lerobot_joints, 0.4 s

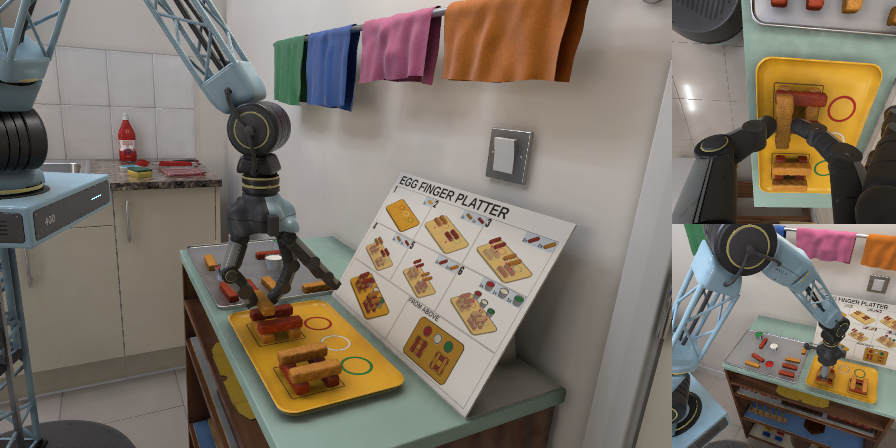R joints 34 30 15 116 -11 34 -36, 601 -215 943, 2 1 -100, 91 41 2, 17, tips 0 -21 176, 30 120 161, 0 19 179, -30 122 159. Torso joints 518. Camera 673 -961 1277, 6 96 -27, 100 -5 5
{"j1.pos": 34.1, "j2.pos": 29.8, "j3.pos": 14.6, "j4.pos": 116.3, "j5.pos": -11.2, "j6.pos": 34.3, "j7.pos": -36.2, "grip.pos": 11, "thumb_x.pos": 0.0, "thumb_y.pos": -21.3, "thumb_z.pos": 176.3, "index_x.pos": 30.3, "index_y.pos": 120.2, "index_z.pos": 160.9, "middle_x.pos": 0.0, "middle_y.pos": 18.7, "middle_z.pos": 178.8, "ring_x.pos": -30.3, "ring_y.pos": 122.0, "ring_z.pos": 159.5, "t1.pos": 518.1}

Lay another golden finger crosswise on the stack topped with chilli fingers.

{"j1.pos": 33.6, "j2.pos": 31.2, "j3.pos": 14.1, "j4.pos": 116.5, "j5.pos": -11.8, "j6.pos": 32.5, "j7.pos": -35.9, "grip.pos": 11, "thumb_x.pos": 0.0, "thumb_y.pos": -23.3, "thumb_z.pos": 175.3, "index_x.pos": 30.3, "index_y.pos": 123.2, "index_z.pos": 157.9, "middle_x.pos": 0.0, "middle_y.pos": 19.7, "middle_z.pos": 177.8, "ring_x.pos": -30.3, "ring_y.pos": 124.0, "ring_z.pos": 157.5, "t1.pos": 518.1}
